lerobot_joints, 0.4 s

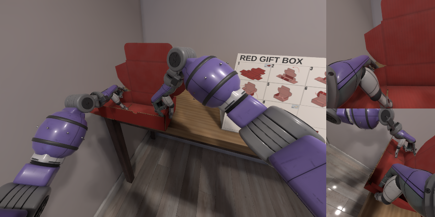R joints 114 5 -56 63 71 -95 -22, 596 34 51, -9 -29 -95, 27 91 -30, 6, tips 16 30 123, 16 59 124, 6 44 65, -10 42 58. L joints 72 30 -9 86 46 -46 20, 727 249 42, 50 -47 -73, -86 -20 -47, 62, tips 16 7 123, 16 -96 126, 6 -44 74, -10 -40 66. Torso joints 269. Base. Head 6 34. Camera 213 8 349, 82 8 -56, 10 -100 0
{"right_j1.pos": 114.2, "right_j2.pos": 5.1, "right_j3.pos": -55.8, "right_j4.pos": 63.3, "right_j5.pos": 70.7, "right_j6.pos": -94.8, "right_j7.pos": -22.4, "right_grip.pos": 7, "right_thumb_x.pos": 15.8, "right_thumb_y.pos": 30.3, "right_thumb_z.pos": 123.2, "right_index_x.pos": 15.8, "right_index_y.pos": 58.9, "right_index_z.pos": 124.0, "right_middle_x.pos": 6.4, "right_middle_y.pos": 44.1, "right_middle_z.pos": 65.5, "right_ring_x.pos": -10.0, "right_ring_y.pos": 42.4, "right_ring_z.pos": 58.1, "left_j1.pos": 71.9, "left_j2.pos": 30.0, "left_j3.pos": -8.7, "left_j4.pos": 86.2, "left_j5.pos": 45.7, "left_j6.pos": -46.4, "left_j7.pos": 20.5, "left_grip.pos": 64, "left_thumb_x.pos": 16.2, "left_thumb_y.pos": 7.3, "left_thumb_z.pos": 123.0, "left_index_x.pos": 15.5, "left_index_y.pos": -95.6, "left_index_z.pos": 125.8, "left_middle_x.pos": 6.1, "left_middle_y.pos": -43.5, "left_middle_z.pos": 74.1, "left_ring_x.pos": -9.8, "left_ring_y.pos": -40.3, "left_ring_z.pos": 66.3, "t1.pos": 269.1, "forward.pos": 0.0, "left.pos": 0.0, "turn_left.pos": 0.0, "pan.pos": 5.6, "tilt.pos": 34.4}

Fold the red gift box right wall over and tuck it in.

{"right_j1.pos": 108.7, "right_j2.pos": 11.0, "right_j3.pos": -50.5, "right_j4.pos": 72.5, "right_j5.pos": 72.6, "right_j6.pos": -88.8, "right_j7.pos": -22.8, "right_grip.pos": 0, "right_thumb_x.pos": 18.1, "right_thumb_y.pos": 60.3, "right_thumb_z.pos": 111.6, "right_index_x.pos": 20.3, "right_index_y.pos": 34.1, "right_index_z.pos": 114.5, "right_middle_x.pos": 6.5, "right_middle_y.pos": 45.2, "right_middle_z.pos": 63.5, "right_ring_x.pos": -10.0, "right_ring_y.pos": 42.4, "right_ring_z.pos": 56.0, "left_j1.pos": 71.2, "left_j2.pos": 29.5, "left_j3.pos": -9.1, "left_j4.pos": 85.3, "left_j5.pos": 45.6, "left_j6.pos": -44.7, "left_j7.pos": 19.1, "left_grip.pos": 61, "left_thumb_x.pos": 7.5, "left_thumb_y.pos": 7.2, "left_thumb_z.pos": 122.2, "left_index_x.pos": 15.7, "left_index_y.pos": -90.9, "left_index_z.pos": 126.8, "left_middle_x.pos": 6.1, "left_middle_y.pos": -43.3, "left_middle_z.pos": 74.9, "left_ring_x.pos": -9.7, "left_ring_y.pos": -40.2, "left_ring_z.pos": 66.5, "t1.pos": 268.8, "forward.pos": 0.2, "left.pos": 0.1, "turn_left.pos": 0.0, "pan.pos": 5.6, "tilt.pos": 34.4}
